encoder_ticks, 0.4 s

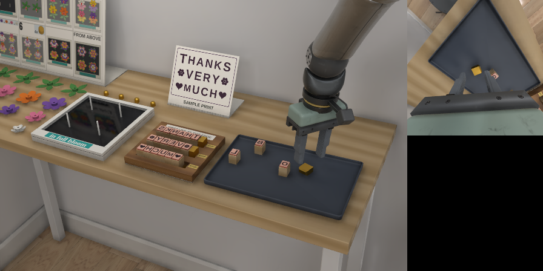R joints -5 31 -38 119 36 37 -20, 451 -190 50, 8 1 -100, 60 80 5, 44. Torso joints 471. Base. Camera 205 720 705, 40 -74 -55, -89 -45 -4
1989,2403,1620,3404,2462,2469,1820,44,471,0,0,2048

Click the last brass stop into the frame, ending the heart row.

1996,2457,1586,3333,2462,2618,1974,44,471,0,0,2048
